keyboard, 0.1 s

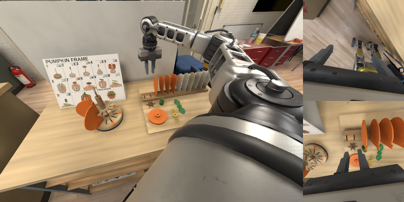R -9 285 522, -1 100 -1, 93 1 37, 24. L -345 203 -106, 0 100 0, 67 0 74, 110. Base. Head -48 45. Camera 505, 0 71 71, 100 0 0

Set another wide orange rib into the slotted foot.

R> d11 f7 w9 e2
